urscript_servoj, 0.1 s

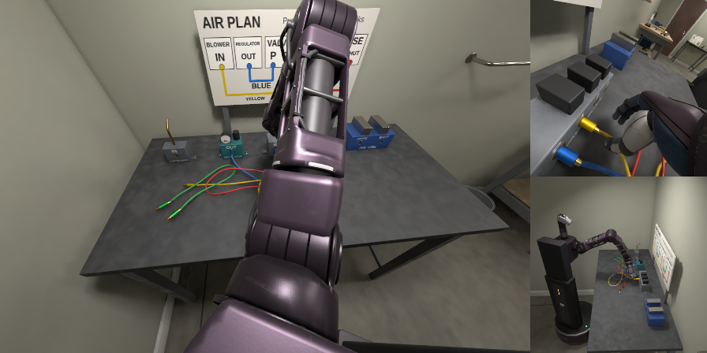R joints -9 125 -60 101 -88 45 -15, 158 -631 80, 20 -22 -96, -91 -40 -10, 30, tips 12 18 104, 20 60 105, 5 61 105, -8 34 54, -18 33 50. Torso joints 662. Base. Head -71 48. Camera 75 -79 531, 22 -63 -74, -95 -32 0
servoj([-0.1563, 2.1779, -1.0444, 1.7638, -1.5410, 0.7803, -0.2570])
rq_move(161)
set_thumb([0.012, 0.018, 0.104])
set_index([0.020, 0.060, 0.105])
set_middle([0.005, 0.061, 0.105])
set_ring([-0.008, 0.034, 0.054])
set_little([-0.018, 0.033, 0.050])
set_torso([0.662])
set_base([0.000, 0.000, 0.0000])
set_head([-1.2407, 0.8346])

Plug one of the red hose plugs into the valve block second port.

servoj([-0.1628, 2.2672, -1.1135, 1.9819, -1.8869, 0.6901, 0.1668])
rq_move(164)
set_thumb([0.013, 0.019, 0.104])
set_middle([0.006, 0.061, 0.105])
set_ring([-0.008, 0.034, 0.056])
set_base([0.000, 0.000, 0.0003])
